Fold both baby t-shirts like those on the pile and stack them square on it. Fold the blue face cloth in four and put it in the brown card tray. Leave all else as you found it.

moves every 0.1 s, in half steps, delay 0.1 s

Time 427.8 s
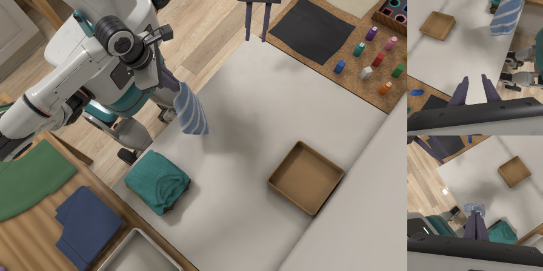C569 R464688353529595508516504401002e386641304 L521723413492588453401500516040e495694506

hold
hold
hold
hold
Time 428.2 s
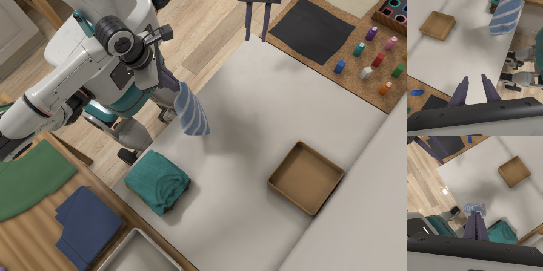C569 R464688353529595508516504401002e386641304 L521723413492588453401500516040e495694506

hold
hold
hold
hold
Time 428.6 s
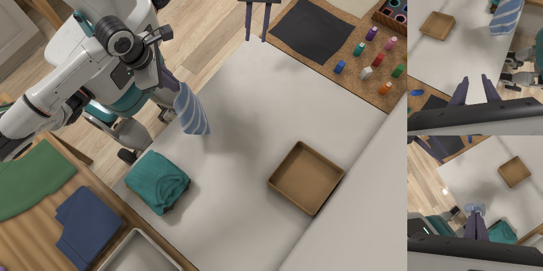C569 R464688353529595508516504401002e386641304 L521723413492588453401500516040e495694506

hold
hold
hold
hold
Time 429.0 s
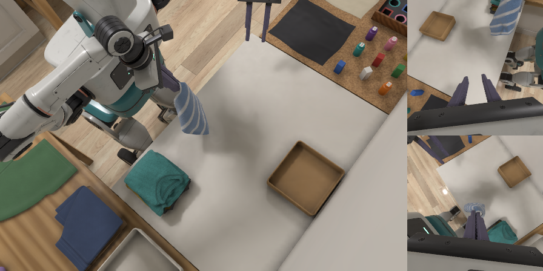C569 R464688353529595508516504401002e386641304 L521723413492588453401500516040e495694506

hold
hold
hold
hold
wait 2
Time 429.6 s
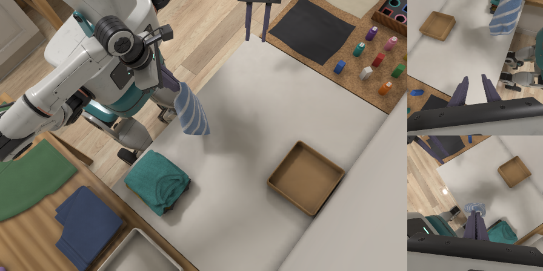C569 R464688353529595508516504401002e386641304 L521723413492588453401500516040e495694506

hold
hold
R515522502501502497500
R531544504500504496500
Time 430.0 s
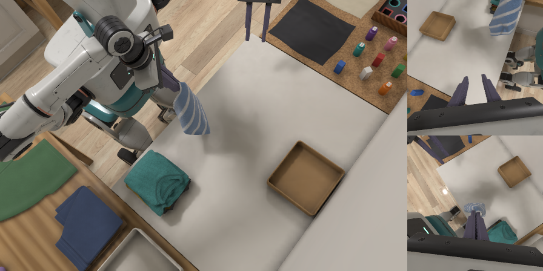C569 R464689353530595508516504401002e386641304 L521723413492588453401500516040e495694506

R540548504500504496500
R543538504500502493500
R547528504500502493500
R553520505500502493500
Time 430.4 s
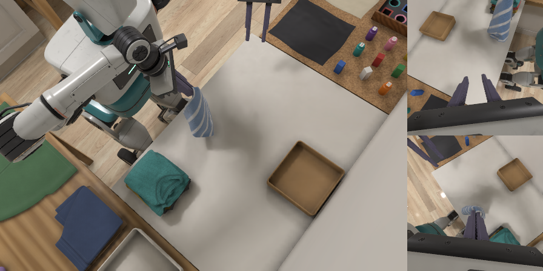C569 R472698354533594508514503401002e390642303 L521723413492588453401500516040e495694506

R556516507502502492500
R558512506502502492500
R560512505501502490500
R563516506501502490500
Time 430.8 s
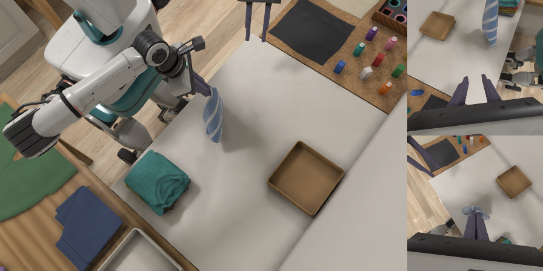C569 R486702356539592508513503401002e398643305 L521723413493588454401500516040e495694506

R565522507499502491500e538504519
R568530507500500493500e541506521
R570536506499500491500
R571540505501500490500
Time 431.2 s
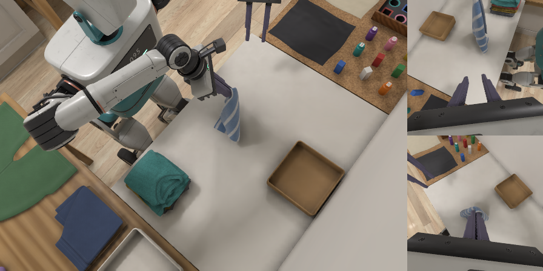C569 R500708357544590508513502401002e407644310 L521723413493588453401500516040e495694506

R570542506501502490500
R566544508499502491500
R561542507499500491500
R557538505500500493500
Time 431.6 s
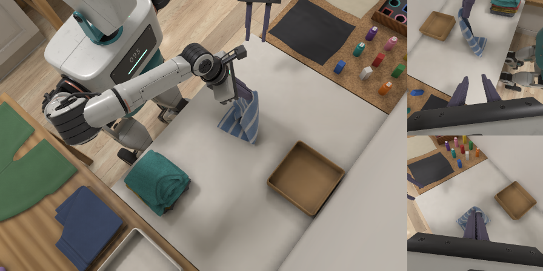C569 R515717359549587507512501401002e418649313 L521723413493588454401500516040e495694506

R554538504500502493500
R554538507500502493500
R551538506500502493500
R550540504499502494500
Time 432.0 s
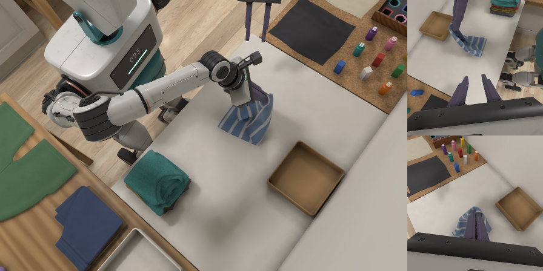C569 R527726360553584507512501401002e427654317 L521723413493588454401500516040e495694506

R548542506499502494500
R547544504500502493500
R547546504500502493500
R544550503
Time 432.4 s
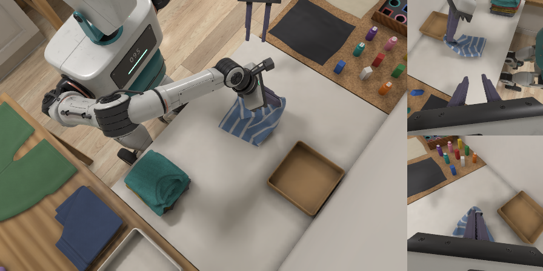C569 R537734361557582506510500401002e435661321 L521723413493588453401500516040e495694506

R543552504500500496500
R543554504500500493500
R540558504500500493500
R538556505501500494500
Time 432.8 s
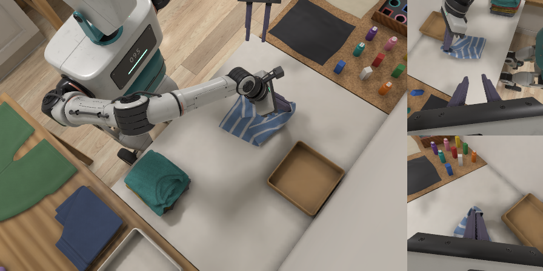C569 R547746362559580506510500401002e442670325 L521723413493588454401500516040e495694506

R523534502
R507510500
L498500501
hold
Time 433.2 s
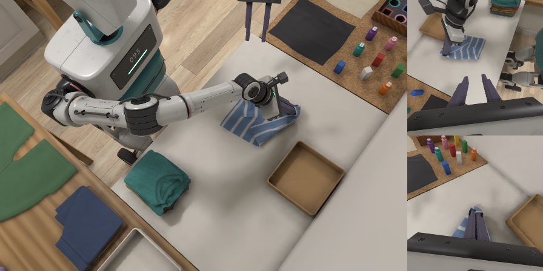C569 R552753362561579507510500401002e446677328 L521723413493588453401500516040e495694506

R501504502
R511514503499500503500
R521526503e519544512
R523526502499500503500e518548510
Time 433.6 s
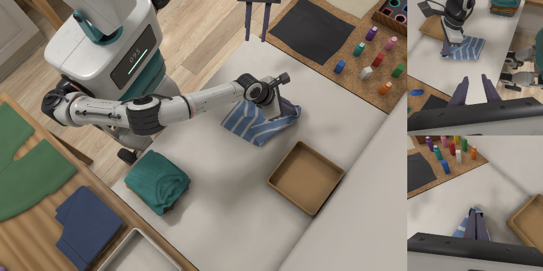C569 R553755362561579506510500401002e447679328 L521723413493588453401500516040e495695506

R516518499499502503511e514536510
R507508500499502503500
hold
hold
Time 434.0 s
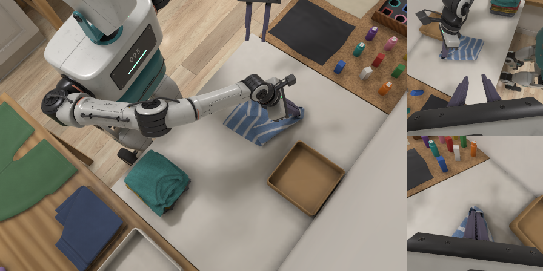C569 R556759363558581506510500400006e449687331 L521723413492588453401500516040e495694506

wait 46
R500500500500500500512
hold
hold
hold
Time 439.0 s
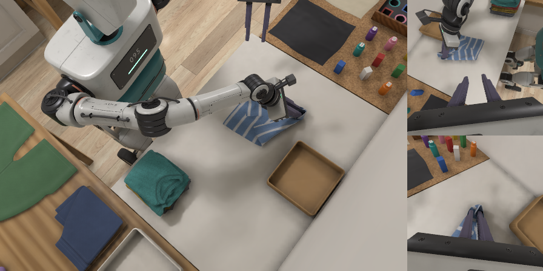C569 R556759363559581506510500400013e449687331 L521723413492588453401500516040e495694506

hold
hold
R500498500
R496480498
R492460498
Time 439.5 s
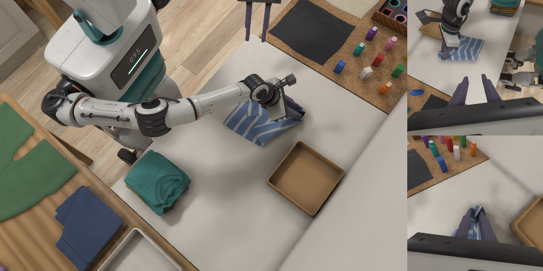C569 R556759363559581506510500400025e449687331 L521723413492588453401500516040e495694506

R486448497
R481446495500496500500
R479456492498486501500 L499500498
R479468492495474503503 L500502496502502499500
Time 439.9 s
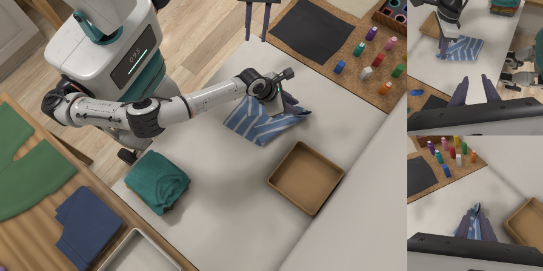C569 R553747362559581507512499401025e447680327 L521723413492588453401500516040e495694506

R477476489496468505500 L499502494
R474480488496468505505 L497504492503502501500
R472482485495468503500 L497504488503504501500
R471480483495468503506 L496506486
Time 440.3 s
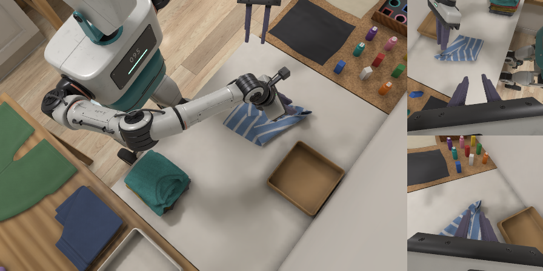C569 R547742359554583517535496406030e443679319 L520724412492589455402500518040e496694505

R467482481495468503500 L495508484502502499500
R464484480495468503500 L496508482
R462484477493468504500 L495508477502502499500
R461486475494468506503 L494510475500504500500
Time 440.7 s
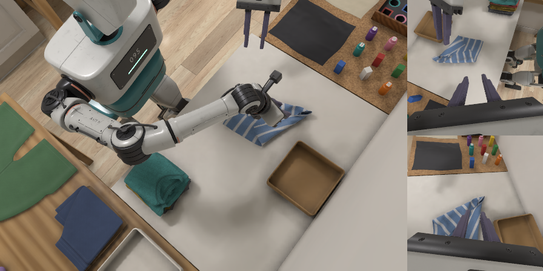C569 R541738355548584524554494416032e439680311 L519725409491589456402500519040e498693502

R459488471496468505500 L493512474500504500500
R455490469495468503500 L492512472
R452490468495468503500 L490512469502502499500
R451490467493468504503 L491514466502502499500
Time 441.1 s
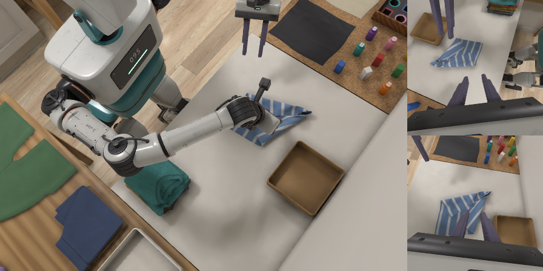C569 R530735348537587532575492434035e434681304 L518728402490590457402500522040e501692498

R450494465494468506500 L490516464502502499500
R446496463496468505500 L490516464
R443496460495468503500 L490516461500502500500
R445498461495470503500 L490516461503504501500e515488472
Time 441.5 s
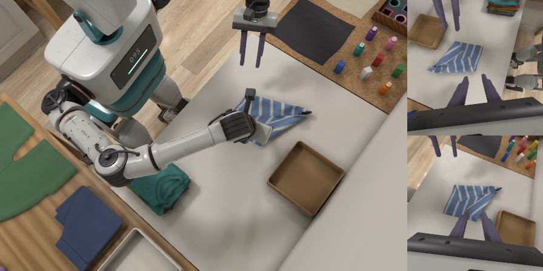C569 R519734340527589536589492455038e429682298 L515732394490590458403500523040e504692493

R466500476498482504500 L492510476
R489500493499494503503
hold
hold
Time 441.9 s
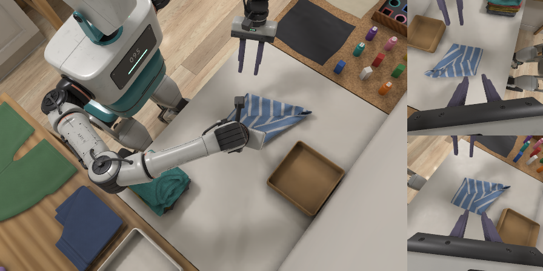C569 R512733336521590537594493466040e426682294 L514733390489591460403500525040e507690488

hold
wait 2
R494502506502502499500 L503500498500512496500
R487506510504506500500 L506502494501526490500
R484506512506508499500e480500482 L505502492502532487500
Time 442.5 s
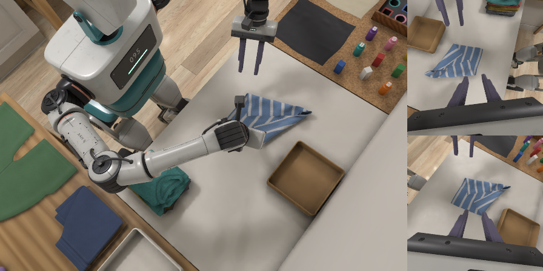C569 R512733337521590537593493465041e425682294 L514733390489591460404501528040e507690488

R484506512508506497500e477498481 L505502492503532486500
R484506512509506499500 L504502495503530486500
R484508512507506500500 L503504493502530487500
R484506512506506499500 L505504492502530487500
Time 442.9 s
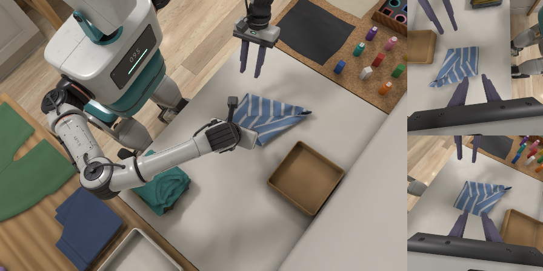C569 R509735339524588541591494460041e421682290 L515734388489593464414509550040e509689484

R484506512506508499500 L504504491502530487500
R486508511509508499500 L501506490502530487500
R487508513509506499500 L502506492504530488500
R486506511507506500500 L504506491504530488500
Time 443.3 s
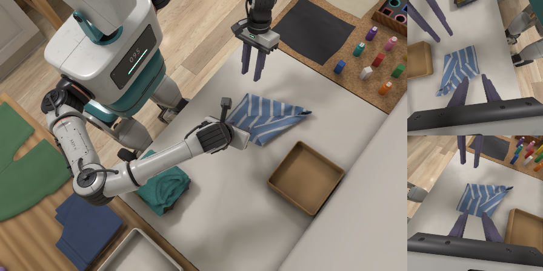C569 R505737342527585544589495454041e416684286 L516735386490594468430516569040e510689480

R487506510506506499500 L503506489502532487500
R487508510506506499500 L501506490502532487500
R487510510507506500500 L501506490502530487500
R489510509509508499500 L501508490502530487500
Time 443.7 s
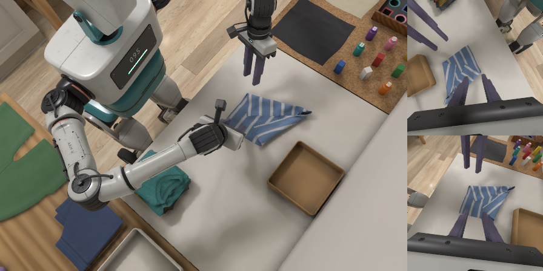C569 R502738345530583547586497450041e413685284 L517736384492596472450520584040e512689475

R489508509508508497500 L501508490503530489500e503490482
R488508507506506499500 L501506490504530488500e503490482
R489510509506506499500 L501506490502530487500
R489510509506504499500 L501508490504530491500
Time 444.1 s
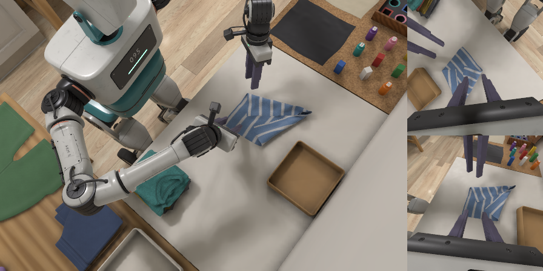C569 R500740346534580550584499445041e409687281 L517738382495597476473522594040e513688471

R490510511504502500500 L500508488506532494500
R493510507502502499500 L500508486506532494500
R494510509503502498500 L499510487506532494500
R493510511503502498500 L499512487506532494500
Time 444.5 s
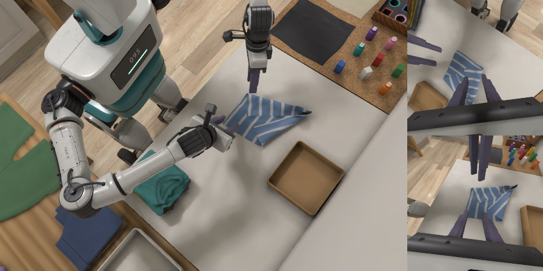C569 R498742349536578551582500443041e406689280 L517740379495598480498520598040e514688466

R493512511503502498500 L499512487506532494500
R493512511503504498500 L498512485507532493500
R495512510 L497512483507532493500
R496512512502502499500 L495514484507532496500
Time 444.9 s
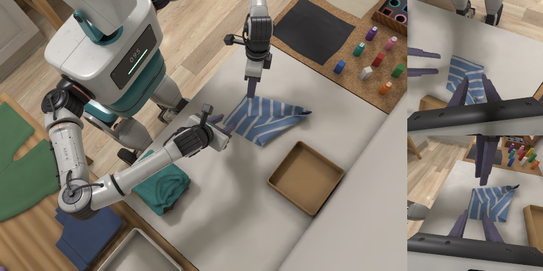C569 R496745351538576553581500441041e405690279 L517742377495599485520515597040e515688459

R496512512503502498500 L497514483507532496500
R496512512503502498500 L496514482506532494500
R497514511503502498500 L493516481506532494500
R498514513502502496500 L494516483506532494500e498496471
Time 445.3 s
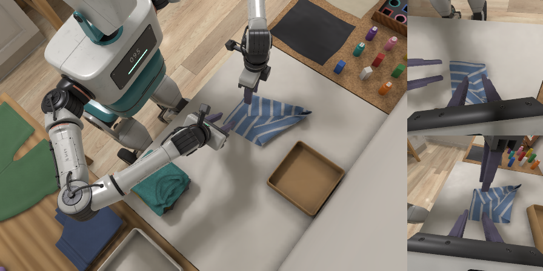C569 R495748354540574554580500440041e404692278 L516745372496600493547508588040e515689451

R498514513503504498500 L496516482506532494500
R500514512 L495514480506532494500
R498514513503502498500 L493518481507532496500
R498514513502502496500 L493518481507532496500
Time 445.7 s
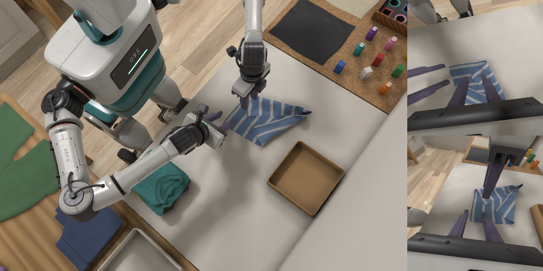C569 R495750356543572554578500438041e404693278 L514748368499600497565503576040e515689444

R500514512 L493516481506530494500
R501508506502502499500 L497510488504518495500
L500504496
R500500500
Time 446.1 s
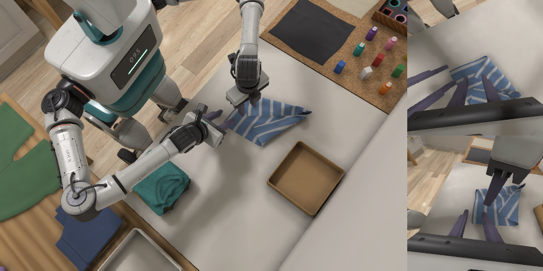C569 R495753359545571555577500437041e405694278 L513752364503600502581496559040e514690438

hold
R500504500
R498520501e503502501
R497536502e507504503
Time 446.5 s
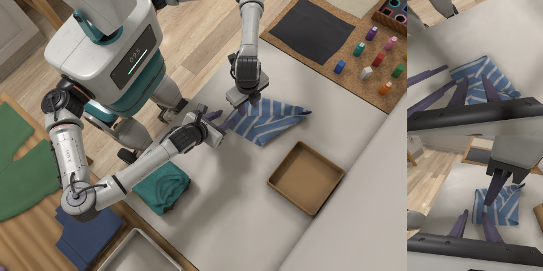C569 R495754359545571555577500437041e405694278 L513752364503600502581496559040e514690438

R497532502e507508503
R500522500e502514499
R500514500e503506501
R502510499500500500492e503502501
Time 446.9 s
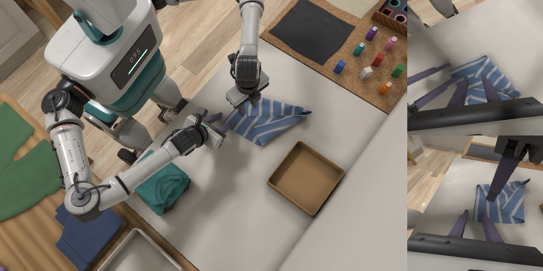C569 R495760359545571555577500437041e406696278 L513752364503600502581496559040e514689438

Re499506498 L500502500
R501506497498500501485 L502504499
R502506496 L501510497
R504506495499500503494 L501510497
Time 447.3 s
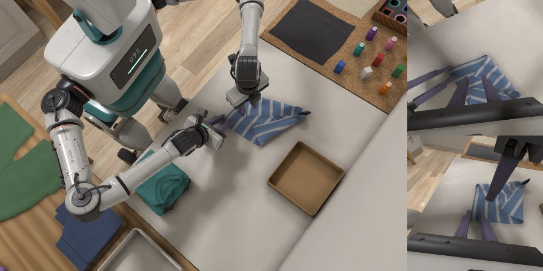C569 R495761359545570555577499437026e406697278 L513752364503600502581496559040e514690438

R506506494501500502500 L501512497
R506506494501500502493 L502514499
R505506492 L502516499
R505506492498500501496 L502516499
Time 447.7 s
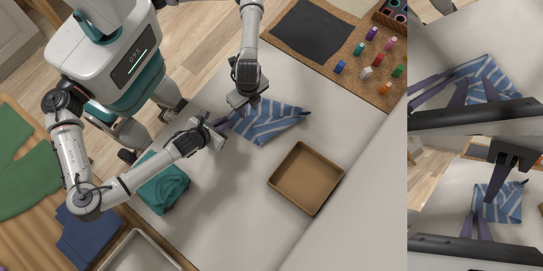C569 R496761358545570555578500437013e406698278 L513755364503600502581496559040e514691437

R505506492 L502514499
R504506495499500503495 L500514500
R504506495 L500514500
R504506495 L500514500
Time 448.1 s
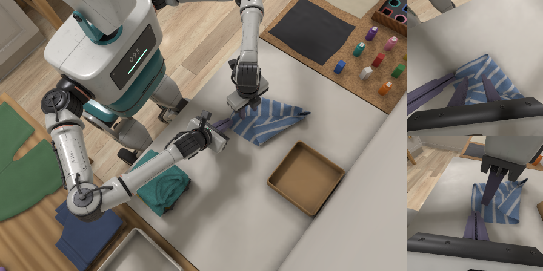C569 R497761357545570555578500437002e406698278 L513759364503600502581496559040e514692437

L500516500
L500518500
L502514499
L502510499500500500493
